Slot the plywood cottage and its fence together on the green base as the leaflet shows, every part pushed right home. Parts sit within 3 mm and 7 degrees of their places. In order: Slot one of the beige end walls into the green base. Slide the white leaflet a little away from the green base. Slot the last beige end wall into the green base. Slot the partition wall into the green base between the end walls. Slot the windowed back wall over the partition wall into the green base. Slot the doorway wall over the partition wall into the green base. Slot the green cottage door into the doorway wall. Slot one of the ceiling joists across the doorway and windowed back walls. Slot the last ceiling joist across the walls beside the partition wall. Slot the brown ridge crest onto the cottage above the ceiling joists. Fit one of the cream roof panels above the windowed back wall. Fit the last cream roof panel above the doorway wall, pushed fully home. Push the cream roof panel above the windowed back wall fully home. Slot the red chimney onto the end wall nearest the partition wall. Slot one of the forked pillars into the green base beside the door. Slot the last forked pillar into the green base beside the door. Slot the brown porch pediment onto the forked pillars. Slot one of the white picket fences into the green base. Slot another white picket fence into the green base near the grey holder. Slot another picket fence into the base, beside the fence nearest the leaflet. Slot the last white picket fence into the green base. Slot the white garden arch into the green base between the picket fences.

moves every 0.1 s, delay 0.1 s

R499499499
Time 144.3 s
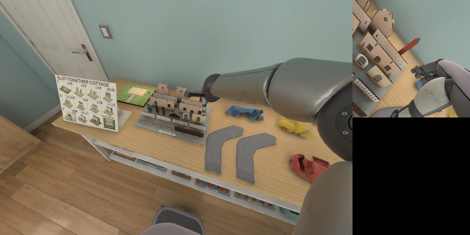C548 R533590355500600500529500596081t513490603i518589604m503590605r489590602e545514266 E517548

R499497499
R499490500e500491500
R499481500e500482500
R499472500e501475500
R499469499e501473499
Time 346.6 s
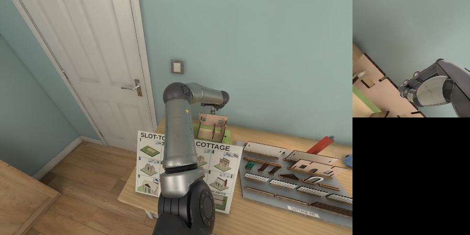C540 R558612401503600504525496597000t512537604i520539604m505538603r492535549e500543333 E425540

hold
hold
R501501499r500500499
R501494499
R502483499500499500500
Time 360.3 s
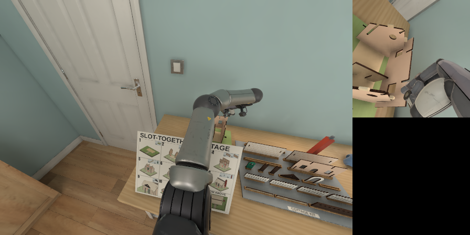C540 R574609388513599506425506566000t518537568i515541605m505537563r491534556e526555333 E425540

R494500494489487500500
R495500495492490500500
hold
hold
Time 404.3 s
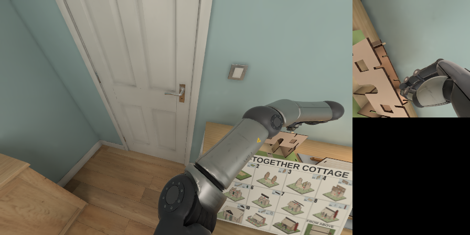C540 R641599352527596493518503598000t514538603i521544606m505538604r492534550e559550310 E426540

Rt499499500r500500501 B447500499
B454500499
B466500500
Rm499502501 B482500500
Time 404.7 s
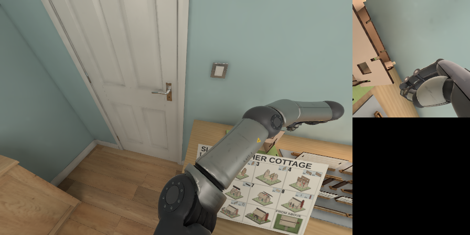C540 R640601353526596493518502598000t514538603i520544605m505539604r492535550e555550311 E425540

Rt499499499
hold
hold
Rt500499500
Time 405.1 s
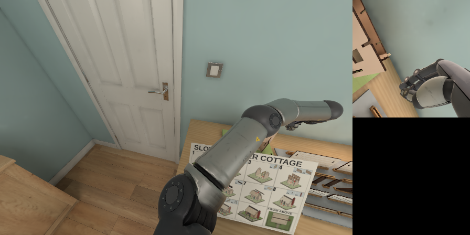C540 R640600353527596493517503598000t513538602i520544605m504539604r492535550e556550311 E425540

hold
hold
hold
hold
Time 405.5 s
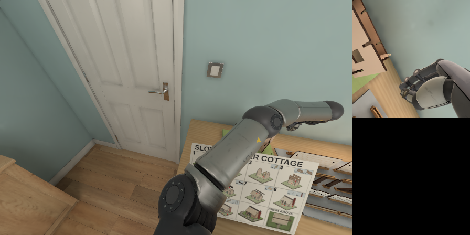C540 R640600353527596493518502598000t514537602i520544605m504539604r492535550e556550310 E425540

R492498501501502503500
R486498502503503507500
R477497504504505512500
R472497505505507515500
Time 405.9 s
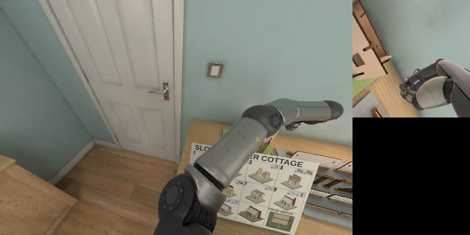C540 R639600353523597494519502598000t514537602i520544605m504539604r492535550e556549311 E425540

R471497506505507516500
R474497506505507514500
R481500504504505510500
R487503502502503506500
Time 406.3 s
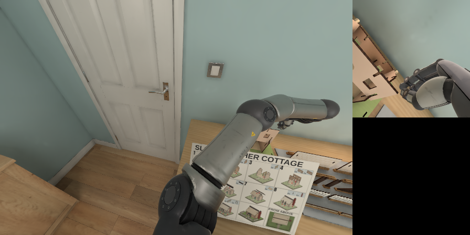C540 R629599355506600498527500596000t514537602i520544605m504539604r492535550e552546313 E425540

R493504500501501503500t499500501m501502501
hold
hold
Ri499498499m500501501
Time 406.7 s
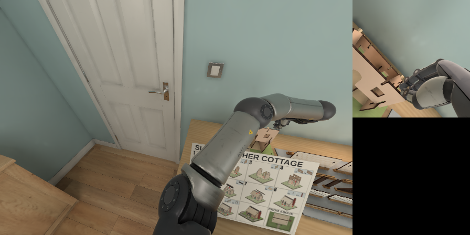C540 R626601356500600500529500596000t513538602i520544605m504539604r492535550e551546314 E425540

Rt499499500
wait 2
R498500499
R498501498
R498502498
Rt500499500
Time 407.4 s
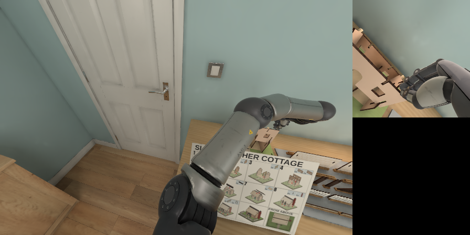C540 R626601356500600500529500596000t513537603i520544605m504539604r492535550e551546314 E425540

R499502499
R499502499m500502501
R499502499
R499502499
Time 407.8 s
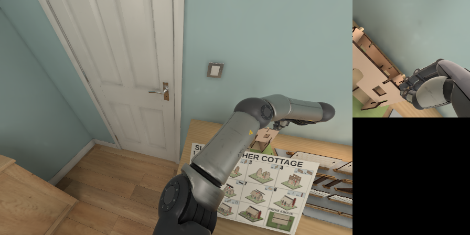C540 R626602356500600500529500596000t514537602i520544605m504539604r492535550e551546314 E425540

R499502500
R500503500
R500503500
R500504500
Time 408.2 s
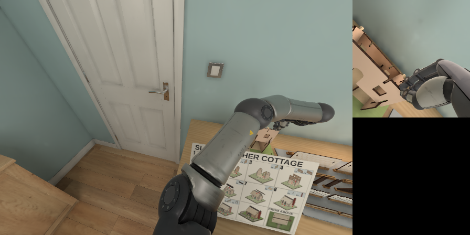C540 R627603356501600500529500596000t514537602i520544605m504538604r492535550e552547314 E425540

R500504500
R499504500
R499504499
R498504499t500503499i499497499m500501501r500500501
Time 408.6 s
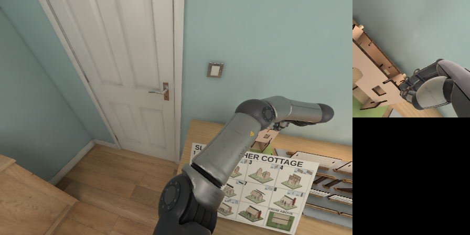C540 R627603356501600500529500596000t514536602i520544605m504537603r492535550e552547314 E425540

hold
R498503500t500504499
Rr500499501
hold
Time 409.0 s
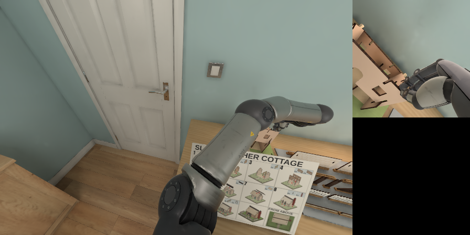C540 R627604356501600500529500596000t514537602i520544605m504537603r492535551e552547314 E425540

hold
R498499500m501500500
R497497500t499501500i500498499m501505501r500500501
R494495501t499497501i500501500m501507501r500500502
R489495502t499491501i500505500m501511501r500500503
R482495504t499486502i501508500m501514502
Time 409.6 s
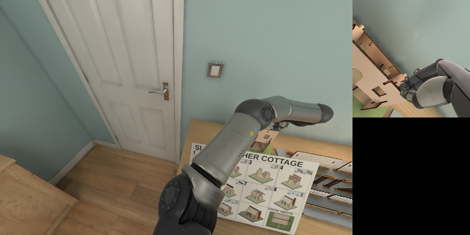C540 R626604356500600500529500596000t514538603i520544605m505540603r492534553e551547314 E425540

R476497505t499488501i500509500
R473497506m500507501
R471498507m499503500
R473499506e475498517
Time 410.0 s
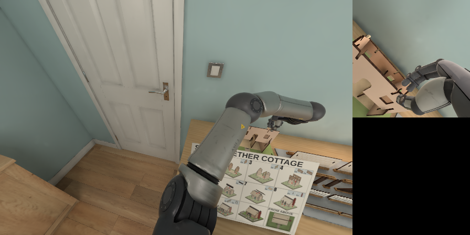C540 R620603358501600500529500596016t513525604i520553605m506553605r492534555e545544319 E425540

R476499505e478499514
R481499504e483501511
R486499503
R491499501
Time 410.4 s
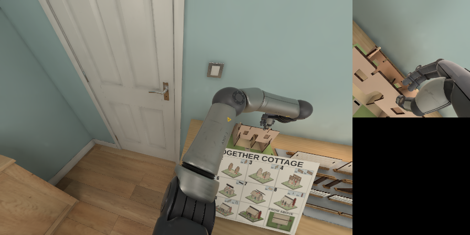C540 R612602360501600500529500596018t513524604i520554605m505554605r492534555e536543324 E425540

R495499500
hold
hold
R498503500
R498506500
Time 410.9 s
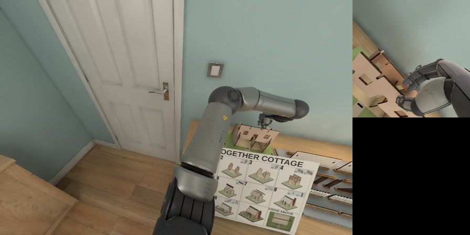C540 R610602361500600500529500596018t513524604i520554605m505554605r492534555e534543325 E425540

R498510500
R499511499t500503500i500496500m500496500
R499510499t500504500i500495500
R499507499m500495500
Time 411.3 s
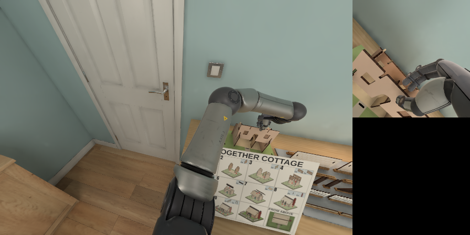C540 R610605361500600500529500596017t513524604i520554605m505554605r492534555e535544325 E425540

R499504499t500503500i500495500m500495500
Rt500503500i500495500m500495500
Ri500495500m500495500
Rt500503501i500494500m500495500
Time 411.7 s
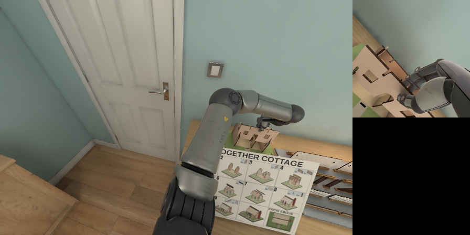C540 R610608361500600500529500596007t513529604i520548605m505548605r492534555e535544325 E425540

Rt500503501m500495500
Rt500504501m500501500
Rt500504499i499497499m500498499
Rt501510496i498495498m500496497r500500499
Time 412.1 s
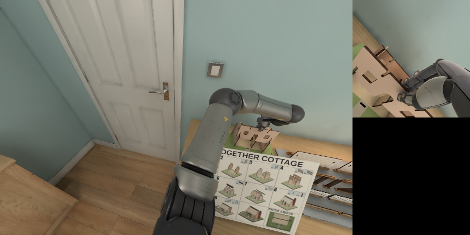C540 R610608361500600500529500596002t513530605i521544606m505544606r492534555e535544325 E425540

Rt501514493i498493496m500493496r500500497
Rt501514494i498493497
Rt502519491i497490495m499492495
R499500499501500500500t502521491m499491496r500500498
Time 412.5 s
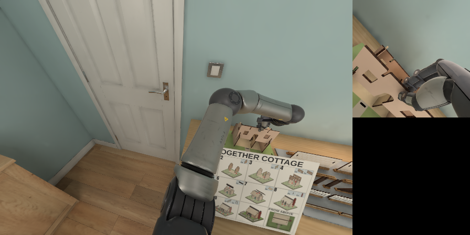C540 R610608361500600500529500596000t513531604i520543605m506543605r492534552e535544325 E425540

R499501500i497489495r500500498
R499502500502500500500t503521491r500500498
R499503500502500500500m497491495r500500498
R500505500r500501498
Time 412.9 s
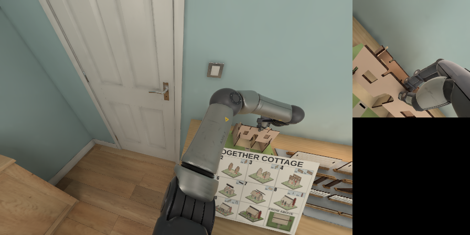C540 R610608361500600502529498596000t513532604i519543605m507543605r492534550e536545325 E425540

R500505500501500500500r500501498
R500507500501500500500
R500508500
R500500500m502492496r500501499
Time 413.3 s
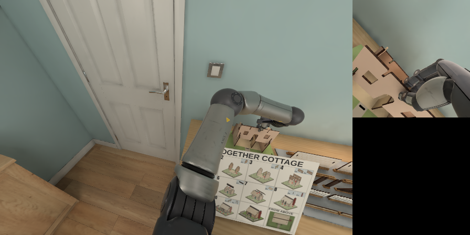C540 R611609362500600503529497596000t513532604i519543605m502543604r492535548e537545325 E425540

hold
hold
hold
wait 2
Rt501521490
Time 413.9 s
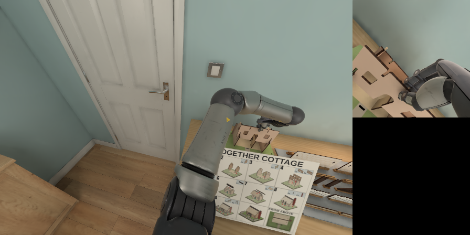C540 R610608362500600503529497596000t513532604i519543605m504543605r491536547e537544325 E425540

R499500499
R499500499501500501500
R498500499502500501500
R497500500502500501500
R497500500502500501500
R497500500502500501500
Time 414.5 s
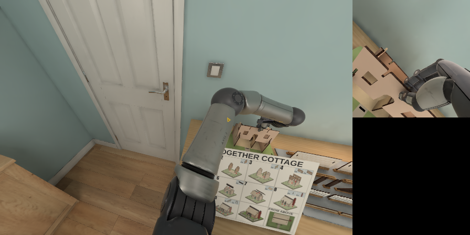C540 R610608362499600505529495596000t512532604i519543605m504543605r491536547e536544324 E425540

R497500500
R497500500
R498500500
R499501500
R500501499
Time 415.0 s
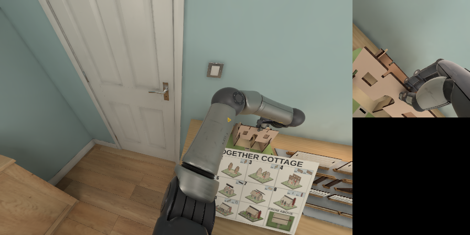C540 R609608362498600507529494595000t512532604i519543605m504543605r491536547e536543324 E425540

hold
R500502499
R501502499499500500500
hold
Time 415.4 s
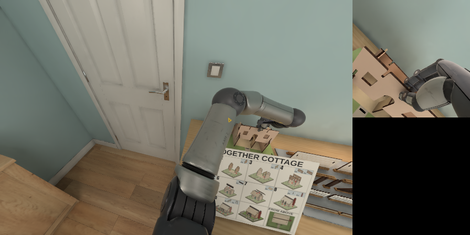C540 R610609362498600507529494595000t512532604i519543605m504543605r491536547e537544324 E425540

R500503499
hold
R500500500
R499500500
hold
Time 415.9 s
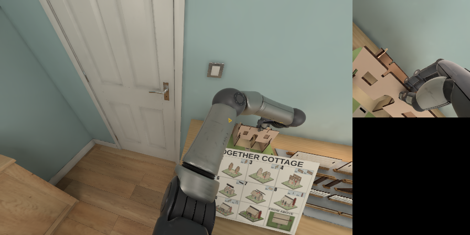C540 R610609362498600506529495596000t513532604i519543605m504543605r491536547e538544324 E425540

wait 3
Rt501520492i498490496
Rt500510497i499495498m500496498
R499500499t500499500i499500500m500501500
Rt500498500i500502500m500502500
Rt500497500i500503500m500503500
R499500499t500497500i500505500m500504500
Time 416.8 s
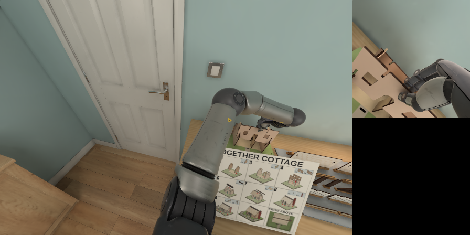C540 R610609361498600506529495596002t512530604i519544606m504545605r491536547e537544324 E425540

Rt500494500i500509500m500507500r500499502
Rt500496500i500507500m501507500r500499504
Rt500498500r500499504
Rr500499505
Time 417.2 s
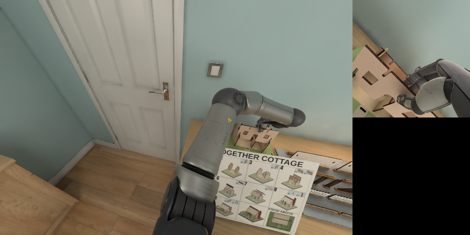C540 R610609361498600506529495596013t512525604i519552605m504551605r492535549e537544324 E425540

Rr500499504
Rr500499504
hold
R501499498
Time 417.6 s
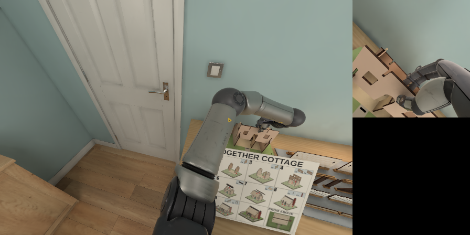C540 R610609361498600506529495596015t512525604i520553605m505553605r492534555e537544324 E425540

R506498496
R512498495499500500500
R517498493498500499500
R521498493497500499500
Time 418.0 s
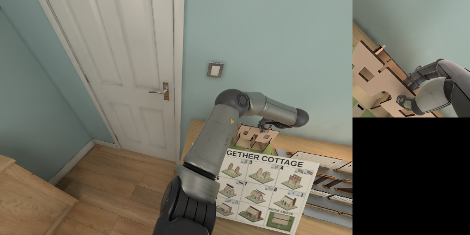C540 R613609360498600505529496596015t512525604i520553605m505553605r492534556e539544323 E425540

R524497492497500499500
R524497492497500499500
R522498491
R517498493498501499500
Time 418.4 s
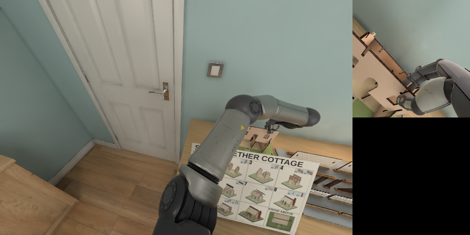C540 R621608358499600502529499596015t512525604i520553605m505553605r492534556e546546319 E425540

R512498495
R507498496
R503499498
R500499499500500499500
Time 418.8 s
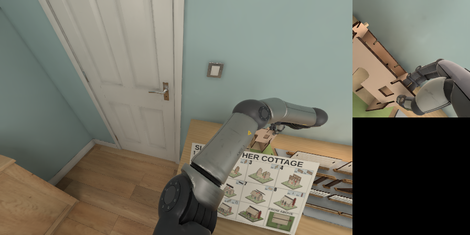C540 R626608356499600500530500595015t512525604i520553605m505553605r492534556e551548316 E425540

hold
hold
Ri500499500
R499499499t500504500i500495500m500495500
hold
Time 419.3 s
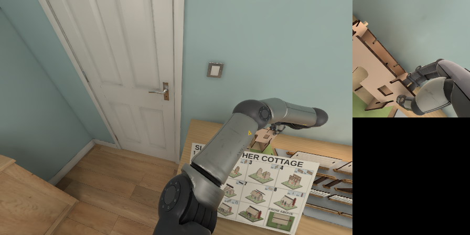C540 R626608356500600500530500595015t512525604i520553605m505553605r492534556e551548315 E425540

Ri500494500
Rt500503500i500494500m500495500
Rt500503500i500494500m500495500
Rt500503500i500495499
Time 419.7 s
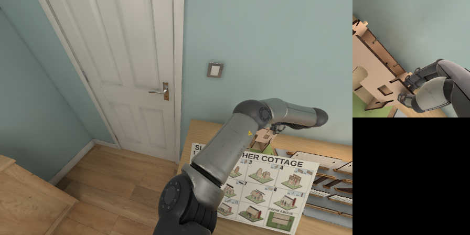C540 R626608356500600500530500595006t512529604i520547606m505548605r492534556e551548315 E425540

Rt500504500i500499499m500495500
Rt501504499i499496499m500498499
Rt502514494i498492497m500494496r500500498
Rt503522489i497487494m499490493
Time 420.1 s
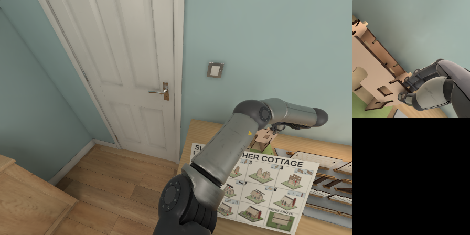C540 R626608356500600500530500595001t512531605i520545606m505544606r492534556e551548315 E425540

Rt503523489i497487494r500500497
Rt503523489i496487494m500490494
Rr500500498
Rr500500498
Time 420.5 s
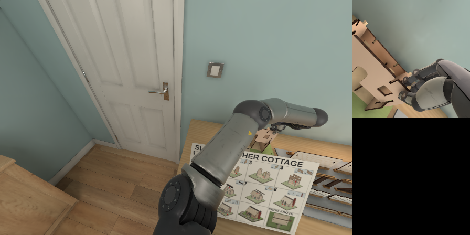C540 R626608356500600500530500595000t513532604i523542605m504543604r492534553e551548315 E425540

Rm497491496r500500498
hold
Rt502524489r500500498
hold
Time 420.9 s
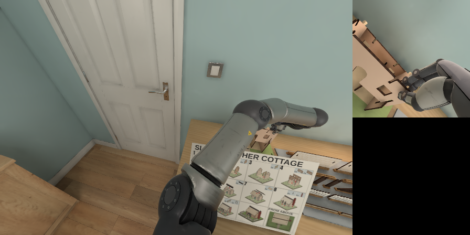C540 R626608356500600500530500595000t514532604i523542605m506543604r492534551e551548315 E425540

hold
Rr500501498
R498500499
R498501499500500501500
R498502499
R499503499500499502500i493487494r500501499
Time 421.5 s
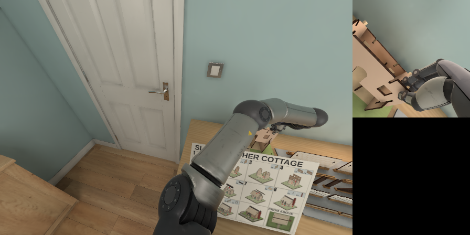C540 R626608356500600500530500595000t514532604i523542605m505543605r492535548e551549315 E425540

R499504499
R499505499501500502500
R500506499
R500507499
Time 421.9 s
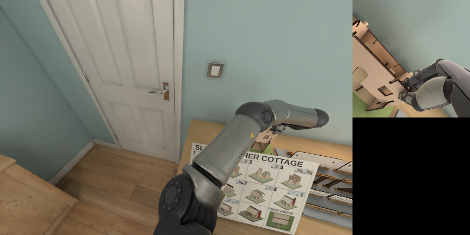C540 R626609357498600501529500596000t513532604i520543605m505543605r492536547e553549315 E425540

R499507499
R499506499
R499506499
R499506499
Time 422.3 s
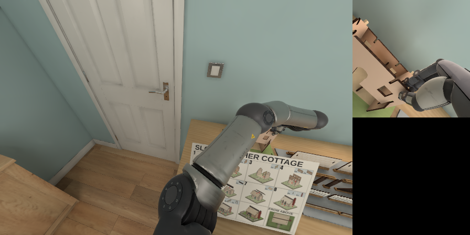C540 R627610356497600501530499596000t513532604i520543605m505543605r492536547e554550314 E425540

R499506499
R499506499
R498506499
R498505499
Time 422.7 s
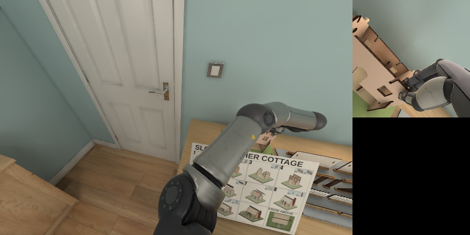C540 R627612356497600501530499596000t513532604i520543605m505543605r492536547e554551314 E425540

R498504499
hold
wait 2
R499502500t503527487i495485493m499490495r500501500
Rt503527486m499490494
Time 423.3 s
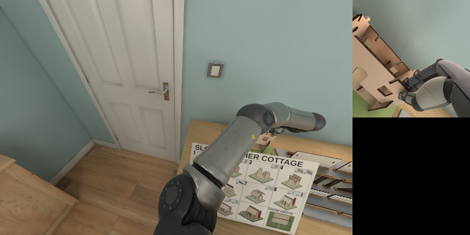C540 R627612356497600501530499595000t513532604i520543605m505543605r492536547e554551314 E425540

R499502501
R500502502500500501500i494485492m502489493
R499503502
R499503502i494485492m500490494
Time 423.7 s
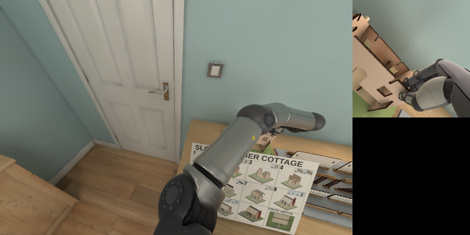C540 R627613357497600501530500595000t513532604i521542605m504543604r492536547e554551314 E425540

R499504501
R499504501500500501500
R499504500
R499504499
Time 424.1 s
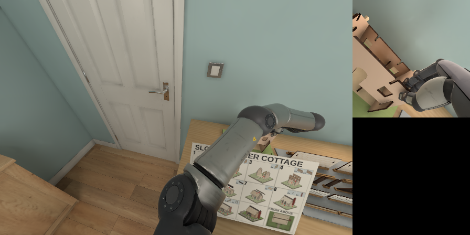C540 R627613357496600501530500595000t512532604i520542605m504543604r492536547e555552314 E425540

R499504499
hold
hold
hold
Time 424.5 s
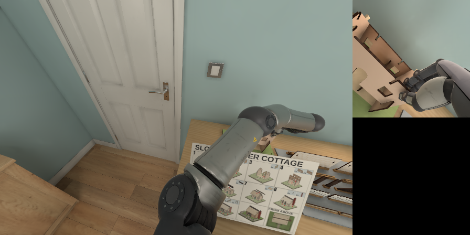C540 R627614357496600501530500595000t512532604i520542605m503543604r492536547e555552313 E425540

hold
R498502499
R498503499500500501500
hold
R498503499
R498503499
